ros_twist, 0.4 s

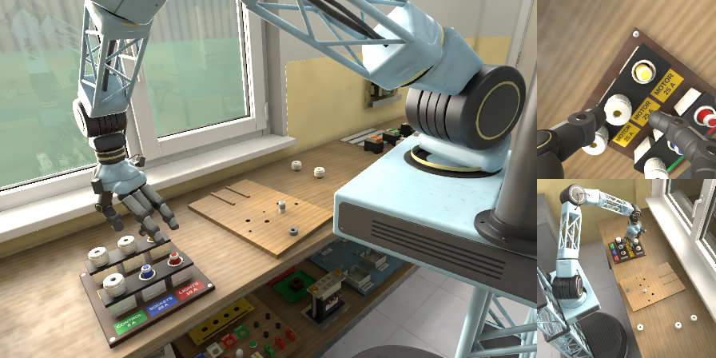R 670 353 122, 1 0 -100, -93 -36 -1, 50, tips 0 -37 176, 30 107 170, 0 37 178, -30 107 170. Camera -50 644 544, 60 -69 -41, -77 -64 -5

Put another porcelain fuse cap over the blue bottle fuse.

twist: {linear: {x: -0.106, y: -0.208, z: 0.032}, angular: {x: 0.00, y: 0.01, z: 0.66}}
gripper: {position: 0.050}
thumb: {thumb_x: 0.000, thumb_y: 0.003, thumb_z: 0.000}
index: {index_x: 0.000, index_y: 0.026, index_z: -0.019}
middle: {middle_x: 0.000, middle_y: -0.005, middle_z: 0.001}
ring: {ring_x: 0.000, ring_y: 0.024, ring_z: -0.019}
